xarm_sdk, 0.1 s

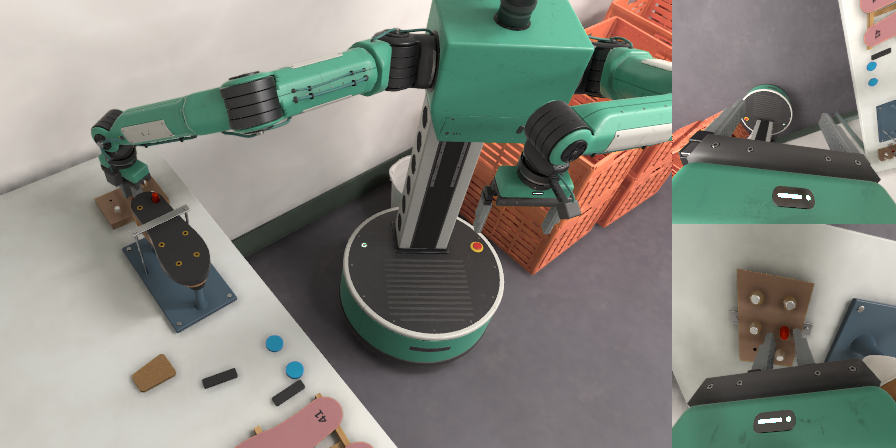R 222 -859 52, 0 0 -100, 56 83 0, 27. L 570 -97 386, 0 0 -100, 0 -100 0, 110. Base. Camera 1189 -475 1125, -64 8 -77, 3 100 7
right.set_servo_cartesian([222.4, -859.4, 52.2, 179.8, 0.0, 145.6])
right.set_gripper_position(211)
left.set_servo_cartesian([570.0, -96.9, 386.3, -179.9, 0.1, 0.0])
left.set_gripper_position(850)
base.move(0.0, 0.0, 0.0)

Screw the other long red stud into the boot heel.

right.set_servo_cartesian([222.2, -859.4, 40.4, 179.8, 0.0, 145.6])
left.set_servo_cartesian([570.1, -97.4, 386.3, -179.8, 0.2, 0.0])
base.move(0.0, 0.1, 0.0)
